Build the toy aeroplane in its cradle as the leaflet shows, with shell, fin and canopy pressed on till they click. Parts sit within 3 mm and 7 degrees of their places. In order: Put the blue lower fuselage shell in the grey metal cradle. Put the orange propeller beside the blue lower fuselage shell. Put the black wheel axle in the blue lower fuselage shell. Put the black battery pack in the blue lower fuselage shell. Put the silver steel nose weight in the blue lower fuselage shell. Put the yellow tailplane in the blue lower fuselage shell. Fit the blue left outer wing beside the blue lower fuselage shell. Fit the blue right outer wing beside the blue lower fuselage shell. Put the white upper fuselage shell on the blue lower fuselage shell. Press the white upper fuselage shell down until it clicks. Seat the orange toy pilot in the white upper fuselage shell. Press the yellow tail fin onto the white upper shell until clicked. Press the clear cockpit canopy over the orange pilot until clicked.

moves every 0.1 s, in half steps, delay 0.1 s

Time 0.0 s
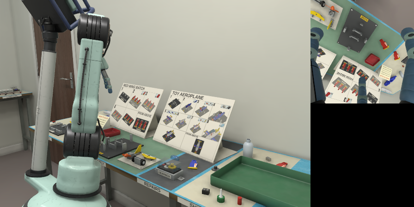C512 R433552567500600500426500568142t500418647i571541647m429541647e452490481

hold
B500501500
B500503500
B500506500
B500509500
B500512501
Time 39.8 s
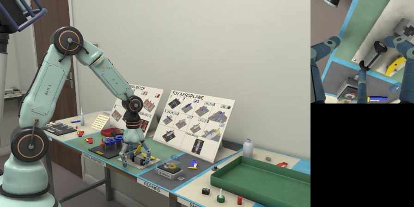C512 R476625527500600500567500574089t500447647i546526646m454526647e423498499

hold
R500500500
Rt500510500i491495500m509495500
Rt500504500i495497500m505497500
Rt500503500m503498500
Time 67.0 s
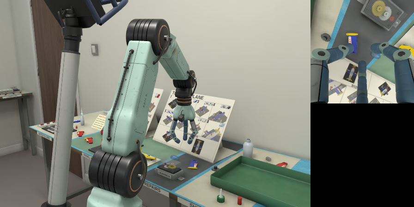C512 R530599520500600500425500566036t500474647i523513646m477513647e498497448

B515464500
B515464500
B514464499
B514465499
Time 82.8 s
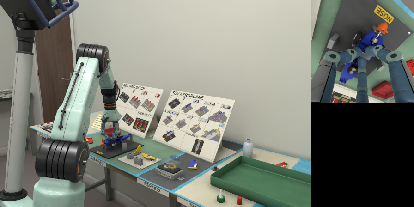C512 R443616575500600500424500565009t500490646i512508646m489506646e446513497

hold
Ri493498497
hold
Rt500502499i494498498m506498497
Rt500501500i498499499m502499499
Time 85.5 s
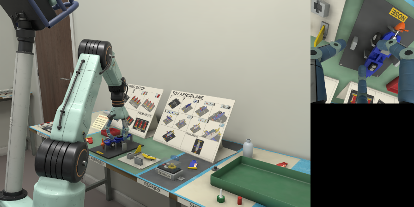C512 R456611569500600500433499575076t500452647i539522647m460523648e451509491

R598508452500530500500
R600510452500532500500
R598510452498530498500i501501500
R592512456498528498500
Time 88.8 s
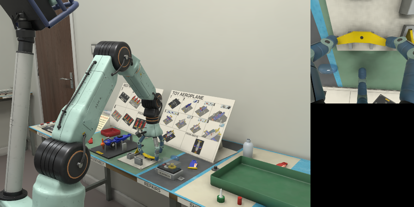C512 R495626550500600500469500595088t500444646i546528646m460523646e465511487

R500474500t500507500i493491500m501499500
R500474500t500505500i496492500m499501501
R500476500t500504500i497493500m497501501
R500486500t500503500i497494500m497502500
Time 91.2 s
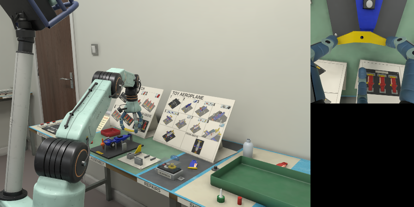C512 R466612603500600500465500594089t500444646i546528647m459524646e453540516

R500518504t500508500i493492499m504498500
hold
R500502500i493492500
Rt500506500i495492500m499500500
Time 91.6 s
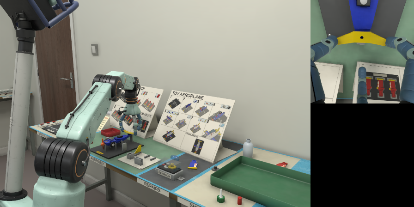C512 R465615604500600500465500594086t500444646i546528647m462522646e453543518

Rt500504500i496494500m497502500
R500504500i497495500m496502500
R500508500498500500500t500503500m496502500
R500508500t500504500i496494500m499501500
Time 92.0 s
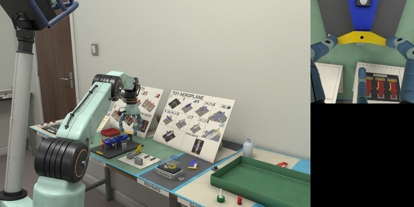C512 R465616604500600500465500594089t500444646i546528647m459523646e453543518

R500508502t500507500i493492500m503498500
R500510502t500508500i492492499m505498499
R500514500i492491499
R500510500t500507500i493492499m501499500
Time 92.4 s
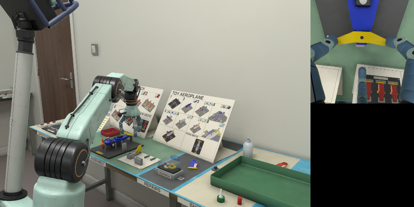C512 R465619604500600500465500594086t500444646i545528647m462522646e453545519

Rt500505500i496492500m498501501
Rt500504500i497494500m497502501
Ri497495500m497502500
Rt500503500i497496500
Rt500501500i499498500m500499500
Rt500499500i501500500m501499500
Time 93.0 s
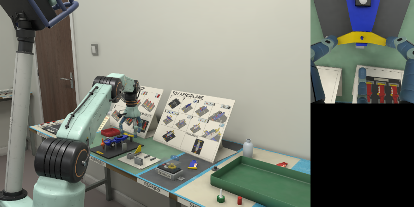C512 R465619604500600500465500594089t500444646i546528647m459524646e453545519

Rt500497500i502501500m499501500
Rt500495500i504502500m497502500
Rt500493500i507503500m489507500
Rt500498500i504501500
Rt500502500
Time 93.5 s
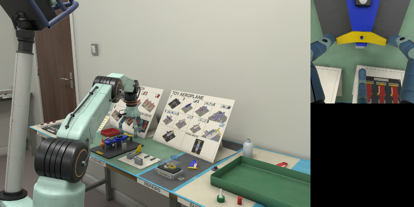C512 R465619604500600500465500594102t500437646i552531647m453527647e453545519

hold
hold
Rm499500500
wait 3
R500480500
R500462500498498500500
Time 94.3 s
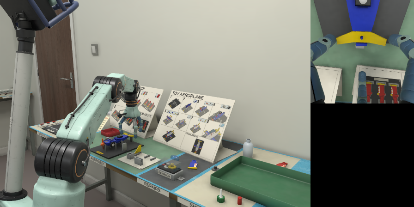C512 R465619604500600500465500594104t500440646i552530647m448530647e453545519

R500468500500482500500
R500488500500464500500
R500496500500464500500
R500500500500472500500
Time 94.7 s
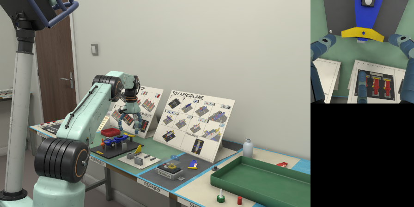C512 R465613604500600500449501586104t500440646i552530647m448530647e453544518

R500500500500484500500
hold
hold
hold
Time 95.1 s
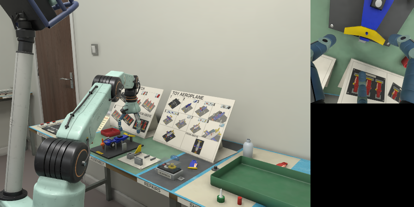C512 R465613604500600500441500581104t500440646i552530647m448530647e453544518

Rt500497501i503501501m497502501
Rt500489501i509505501m491505501
Rt500485501i515508500m485509500
Rt500486500i515509499m485509499
Rm489506499
Rt500493499
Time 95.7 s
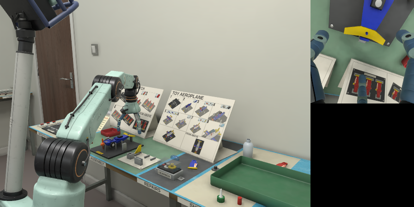C512 R465613604500600500441501581136t500425648i567538647m434538647e453544518

hold
hold
R515500485500504500500t500505500i494497500m506497500
R529500467500510500500t500513500i489494500m511494500
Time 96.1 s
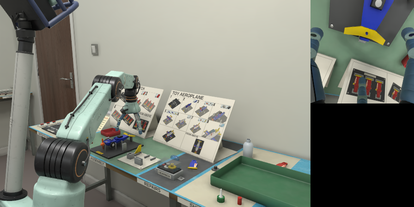C512 R465613604500600499441501581142t500418647i571541646m429541647e453542517

R544500450500514500500t500512500i490494500m510494500
R553500438500516500500t500509500i490494500m509495500
R563500429500520500500t500506500i490494500m510494500
R569500423500522500500t500505500i490494500m510494500
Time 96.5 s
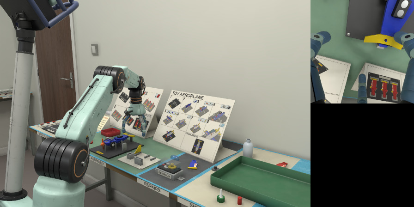C512 R474613594500600500449500586121t500431647i559534647m440534647e457532511

R569498423498522500500t500505500i490494500m509495500
R569500423498522500500t500506500i490494500m510494500
R569500421500522500500t500508500i490494500m510494500
R569500421500522500500t500509500i490494498m510494500
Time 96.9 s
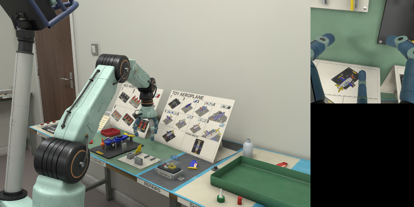C512 R489613578500600500464500593098t500438647i547527647m452528647e463521500

R569500421498522500500t500509499i490494493m510494494
R569500423498522500500t500509499i490494489m511494490
R569500423498522500500t500508500i491495488m510494487
R571500421500522500500t500512494i496498494m504498494
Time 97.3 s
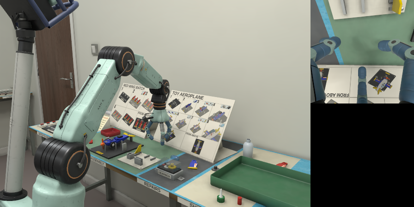C512 R505614560500600500480500598069t500450646i533519640m466519642e468515490

R569500421500522500500t500512491i498499496m503499495
R569500423498524500500t500511489
R571502421498524498500t500507495i497498498m502499498
R569502421500522498500t500503502i495497498m505497498
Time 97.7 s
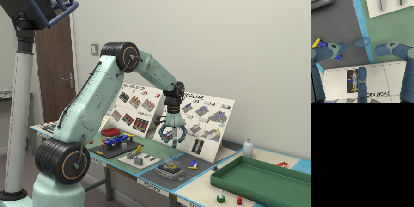C512 R520614543499600500498500600051t500464638i528516633m472516633e473511482

R565504425500524500500t500499502i500500501m500499500
R563510431498526500500t500501496i502501501m499500500
R550530446498516500500t500501495
R531548467t500501496i501501500
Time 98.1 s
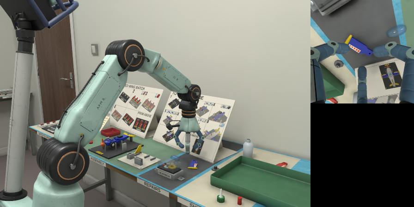C512 R537615525499600500518500598047t500467635i527515633m473515632e480511475

R515550483
R504540494
R500522500
hold
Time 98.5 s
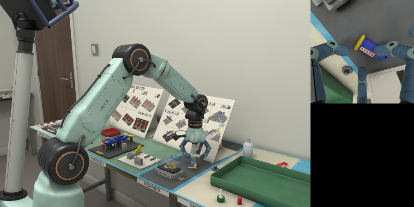C512 R540624522499600500518500598048t500468633i528516633m473516632e483514477

hold
hold
R498512504500502498500
R494524508500504498500
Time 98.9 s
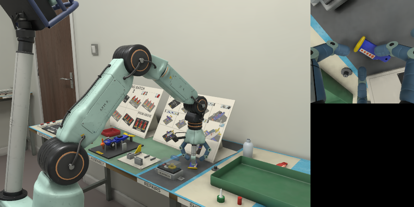C512 R540626522500600500518500598048t500468633i528516633m473516632e483514477

R494524508
R498516504
R500510500
R500508500
